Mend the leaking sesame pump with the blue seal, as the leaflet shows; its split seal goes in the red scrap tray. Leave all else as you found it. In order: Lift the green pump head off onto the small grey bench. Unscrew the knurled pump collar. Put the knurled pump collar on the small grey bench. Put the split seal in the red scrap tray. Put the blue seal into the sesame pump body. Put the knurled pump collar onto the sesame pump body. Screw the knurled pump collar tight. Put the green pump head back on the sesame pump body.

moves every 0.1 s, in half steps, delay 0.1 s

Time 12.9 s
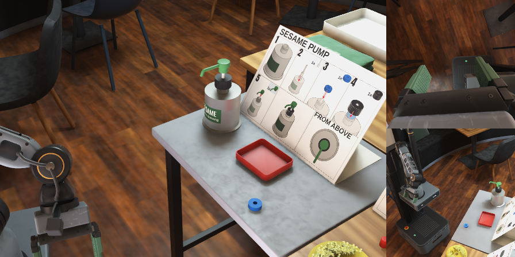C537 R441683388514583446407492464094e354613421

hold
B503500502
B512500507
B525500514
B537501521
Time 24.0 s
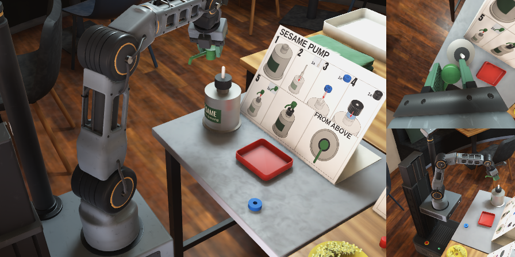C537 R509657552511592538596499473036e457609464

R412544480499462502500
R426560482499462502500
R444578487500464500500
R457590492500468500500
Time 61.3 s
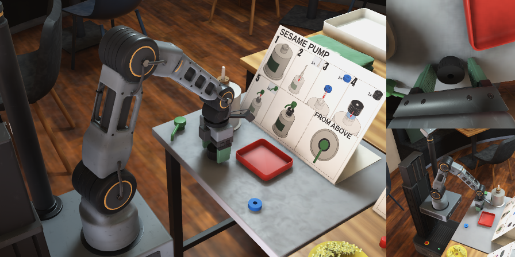C537 R514717512500600500549500413068e466612468

R500448500501500498500
R500426500502502496500
R500404500504502493500
R501390503505500491500
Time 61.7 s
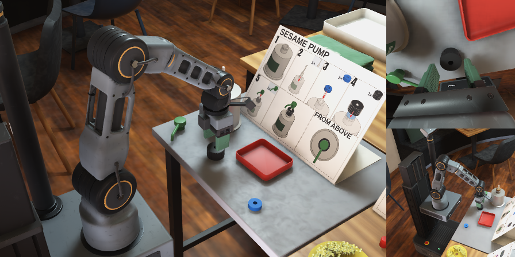C537 R514704512502600501548500412052e461610464

R502386510505498489500
R506388519507498486500
R509394536509496482500
R511402553512494481500
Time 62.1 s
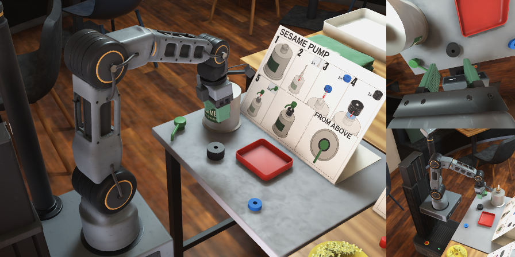C537 R515681515511599506549500413052e452608455

R516418575512490481500
R518436592511488483500
R520456607511488483500
R521474609512488486500
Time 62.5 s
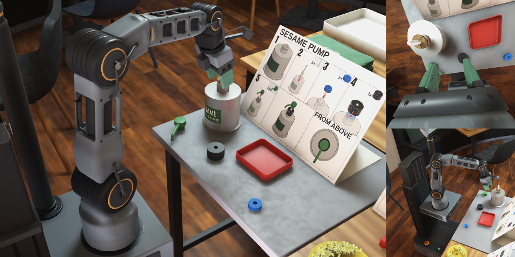C537 R518664532523596515555499417052e452608457

R520490602510488489500
R517500590506490492500
R510506564505494496500
R506510537504496497500
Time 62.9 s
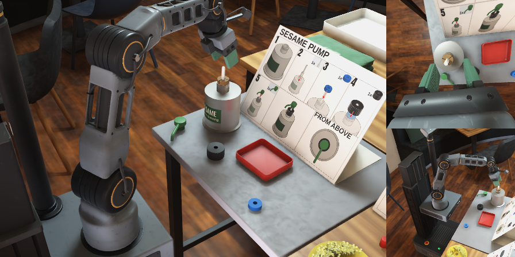C537 R522662552529593522561499421052e459611469

R503508515504498497500
hold
hold
R500500500
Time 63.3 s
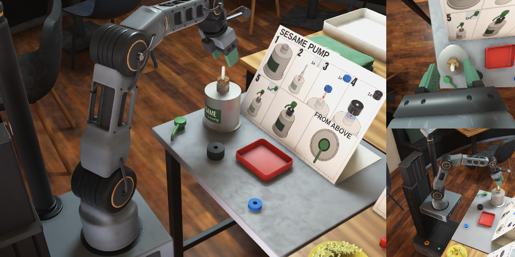C537 R522663555530592523562500422052e461612472

R500502500
R500512500
R500524500
R502542501
R500556500
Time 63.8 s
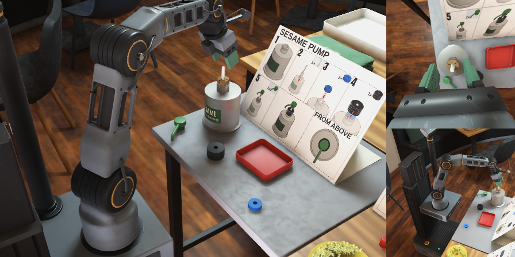C537 R522666555530592523562500422052e461612472

R501554498
R500542500
R500532500
R500524500
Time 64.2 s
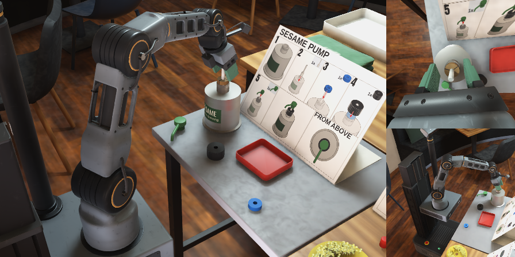C537 R523676554530592523562500422052e462612473

R500512500
R500504500
hold
hold
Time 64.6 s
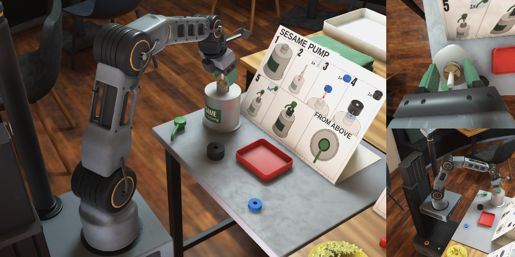C537 R523680555530592523562500422052e462612474

R500498500500500500460
R500500500500500500460
R500500500500500500460
hold
R500500500500500500460
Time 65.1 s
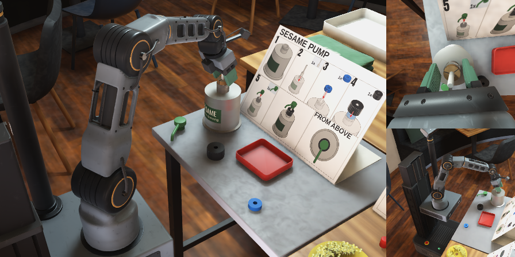C537 R522680555530592524562500422043e462612474

R500500500500500500461
hold
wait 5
R501490498
R501478498
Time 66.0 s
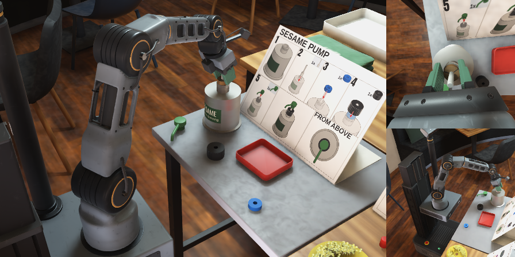C537 R522680555530592524562500422033e462612474

R500462500
R500452500
R500446500
R500448500
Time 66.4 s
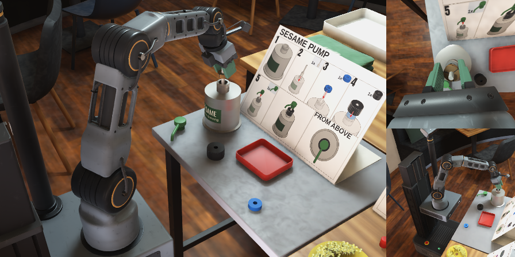C537 R522673555530592524562500422033e462612473

R500458500
R500470500
R501484498
hold
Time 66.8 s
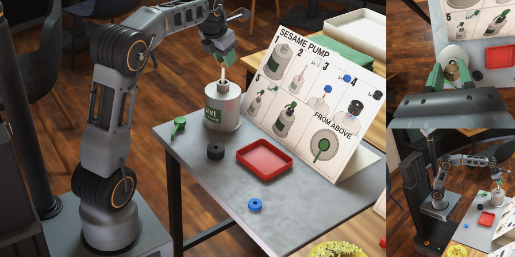C537 R522664555530592524562500422033e461612472

hold
hold
R505500491500502500500
R513500480500506500500
R524500456500510500500
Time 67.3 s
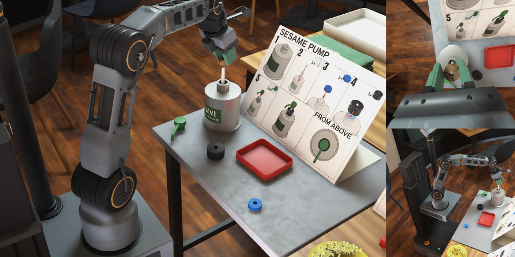C537 R523663554530592523562500421033e461611471

R535500435500514500500
R547502416500520500500
R553508406498524499500
R556518403498524499500
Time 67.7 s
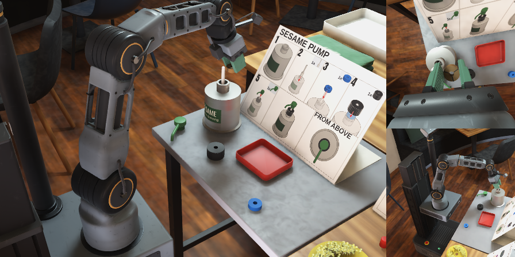C537 R530663541532592521554500416033e460610466

R554526402500524500500
R552542407500524500500
R548556414498522499500
R542572427498520499500
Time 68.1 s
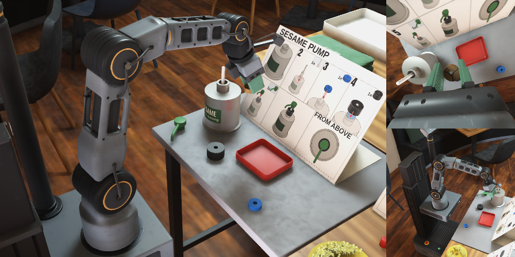C537 R541669521535592515538501408033e459609460

R535584439498516499500
R526596453500512500500
R520602465500508500500
R513598480
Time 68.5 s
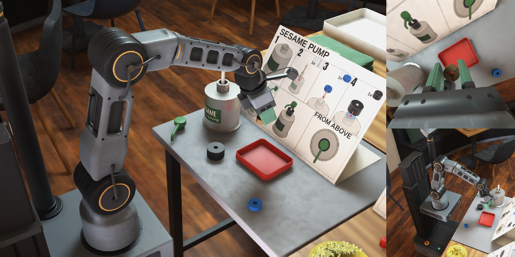C537 R548686508537592510527500404033e462609460

R505584489500502500500
R502560496
R501538498
R500516500
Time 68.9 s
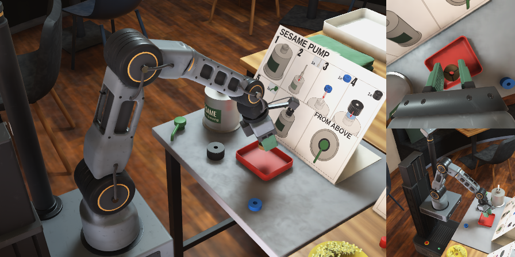C537 R549703505537593509525500403033e469612463

hold
hold
R500500500
R500502500
R500512500
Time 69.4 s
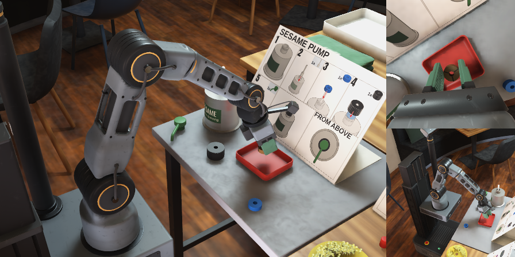C537 R549705505537592509525500403033e470612464

R500524500
R500536500
R502540501
R500536500
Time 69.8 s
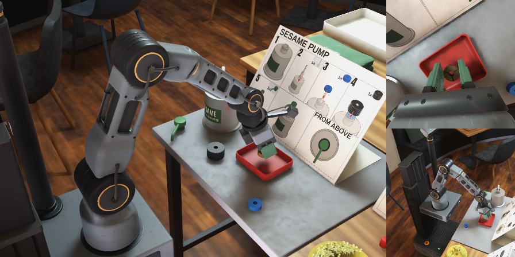C537 R549710505537593509525500403033e472613465

R500524500
R500512500
R500504500
hold
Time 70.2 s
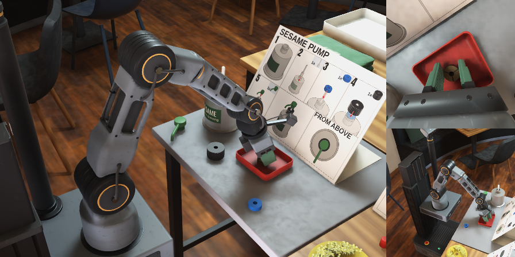C537 R550715505537592509525500403033e475614467

hold
R500500500500500500510
hold
hold
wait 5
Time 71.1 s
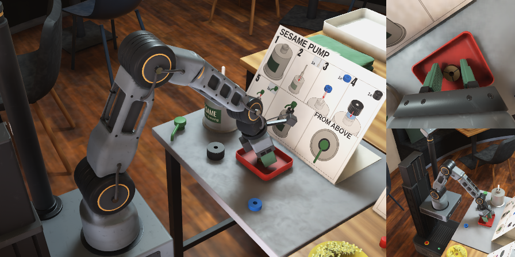C537 R549715505537592509525500403043e475614467

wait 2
R500490500
R500478500500500500509
R501462498
R498452495
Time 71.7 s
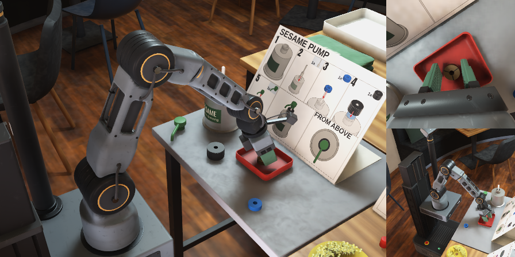C537 R549713505537592509525500403043e474614466

R496454478500504500500
R490466457500510500500
R486482430499516502500
R480494411499520502500
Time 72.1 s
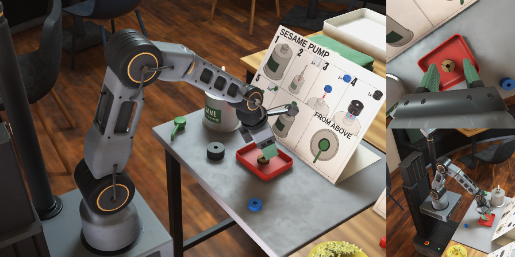C537 R549705500537592508522500402052e468611462

R477500399500522500500
R477500399498524499500
R478500406498524499500
R481500414499522502500
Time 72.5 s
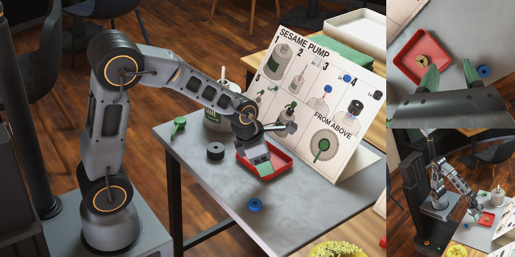C537 R544704481538592503506500400052e460608455

R483502424499520502500
R486504435498518499500
R490506454498514499500
R494508472500508500500
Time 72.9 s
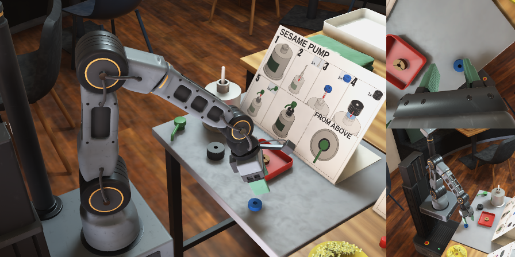C537 R540704465538593497492500400052e454608452

R497506487499504502500
hold
hold
hold
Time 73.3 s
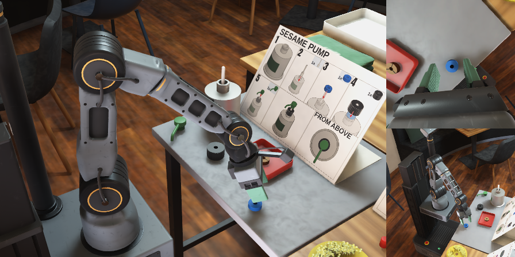C537 R539705461537593495488500401052e454608452

R500508500
R502518501
R502530501
R502538501
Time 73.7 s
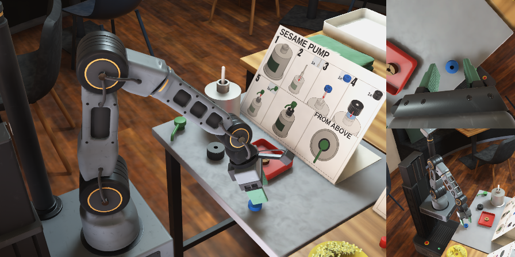C537 R539707461537593495488499401052e455608452

R500536500
R500530500
R500524500
R500518500
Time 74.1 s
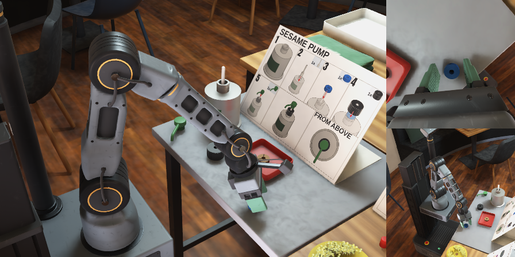C537 R539714461537593495488499401052e461608453

R500510500
hold
R500500500
hold
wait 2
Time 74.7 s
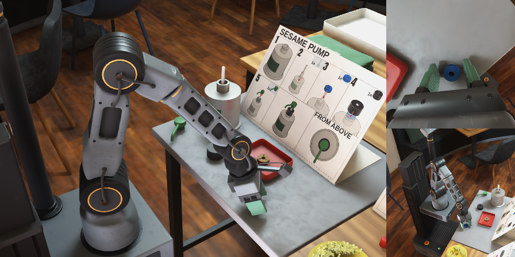C537 R539716461537593495488499401052e463609453

R500500500501500498460
R500500500501500498460
R500500500500500500460
hold
R500500500500500500460
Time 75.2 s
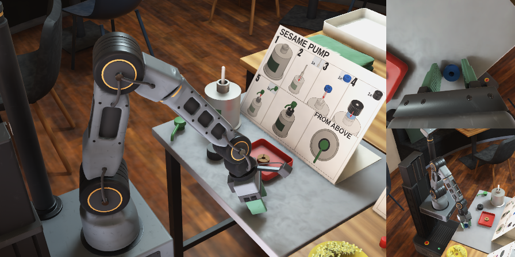C537 R539716461538593495488500401040e462609453

R500500500500500500464
hold
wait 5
R500490500
R500474500
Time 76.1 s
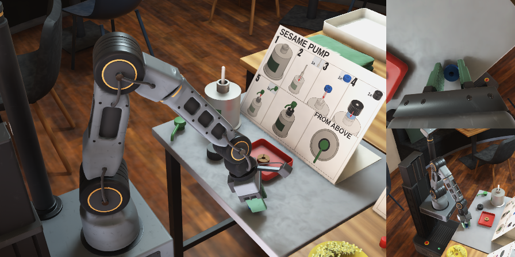C537 R539716461538593495488500401031e463609453

R499450502
R497430505
R495412513500496500500
R495402522500492500500
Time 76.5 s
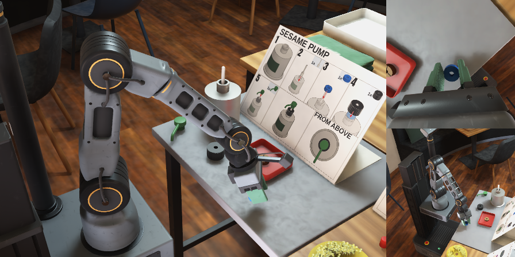C537 R539707462538592495488500401031e455608452

R493400537499490502500
R491402549499486502500
R488412563500482500500
R487422574500478500500
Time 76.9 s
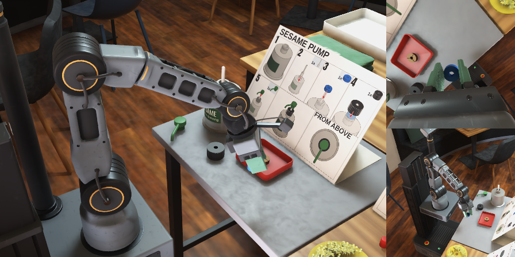C537 R538687469538593497495499400031e443607449

R486432585502474501500
R484440593502472501500
R481452598500472500500
R480462605500472500500
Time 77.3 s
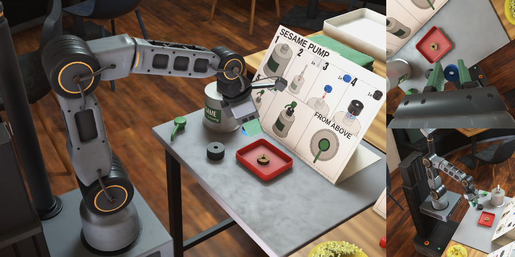C537 R535672485538593504512500401031e441607448

R481470607502472501500
R480476609502472501500
R480482609500472500500
R480488611500472500500
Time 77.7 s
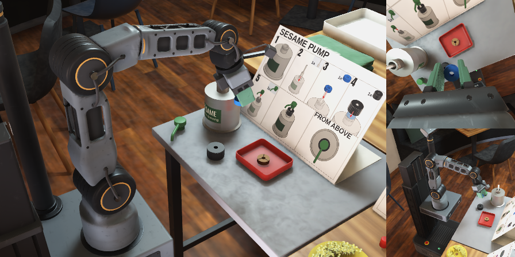C537 R531664507536593511532499405031e446607450

R481492612502474501500
R481496612502476501500
R479500613502478501500
R480502611500478500500
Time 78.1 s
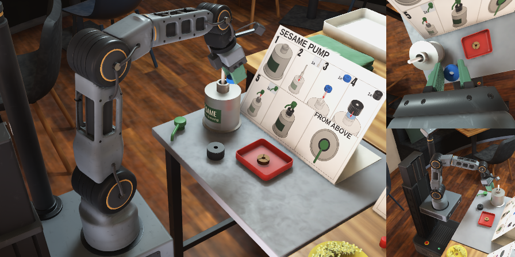C537 R527662530533593518549499413031e454608458

R483504599500482500500
R485506582502484501500
R490508560503490499500
R493510535501494498500
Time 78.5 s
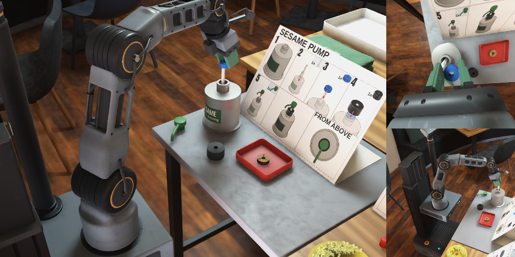C537 R523662550530593522560499420031e460611469

R499508515
hold
hold
hold
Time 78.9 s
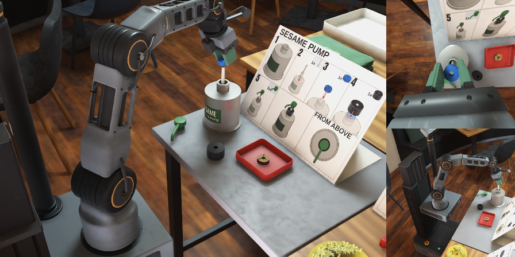C537 R523664555530593523562499422031e461612472

R498508499
R498514499
R500518500501500503500
R500518500
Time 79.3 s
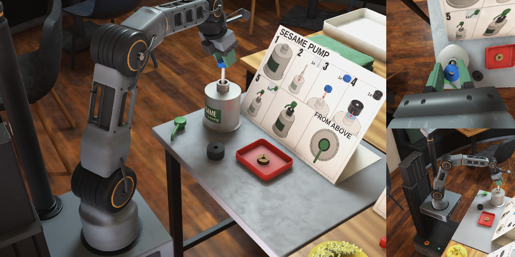C537 R522666555530593523562499422031e461612472

R500522500500500500500
R500524500
R500532500
R500536500
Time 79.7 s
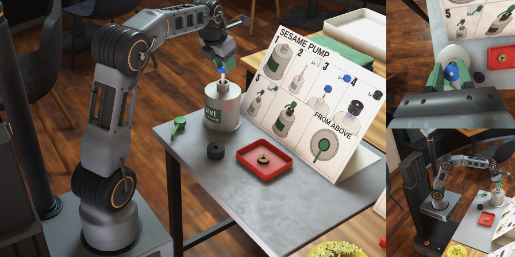C537 R523670555530593523562500421031e462612473

R500540500
R500536500
R500528500
R500518500
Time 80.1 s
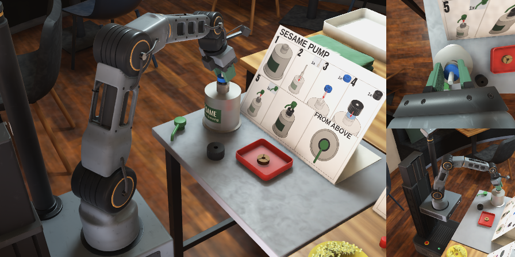C537 R523678555529593523562500422031e462612474

hold
hold
hold
R500502500500500500521
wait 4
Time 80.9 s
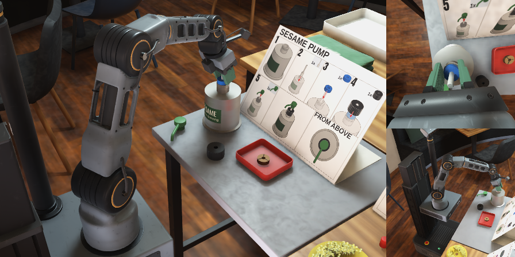C537 R522680555530593523562500421031e462613474

hold
hold
hold
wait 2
R500486500
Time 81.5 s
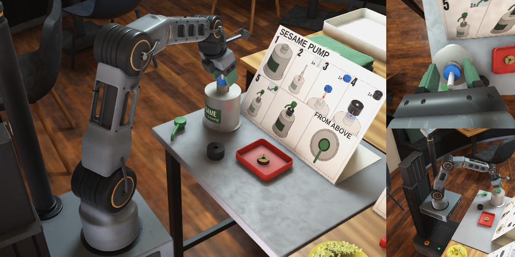C537 R522680555529593523562500421052e463613474

R500472500
R500448500
R499432497500500500516
R498430490499500502500
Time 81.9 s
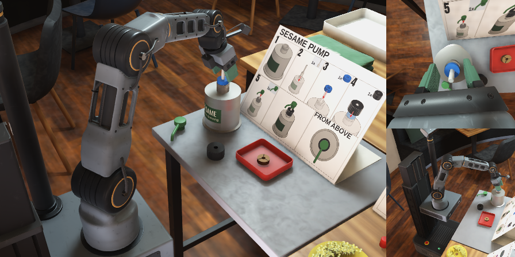C537 R522674555530593523562500421052e462612473

R497442480498502504500
R493464452495506504500
R486484421494508508500
R482504399492510512500
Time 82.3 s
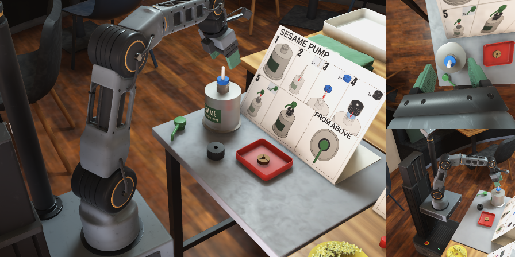C537 R522663550528594521561500420068e460611469

R479520391491512513500
R479540391487512516500
R480558398486512518500
R484580416486512520500
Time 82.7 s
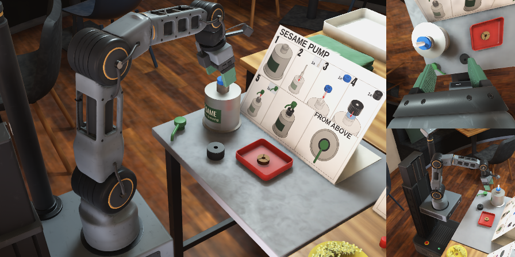C537 R517666528521597514554500416068e452608457

R486596435487510520500
R490608457488506519500
R494612472490502515500
R496604487492500512500
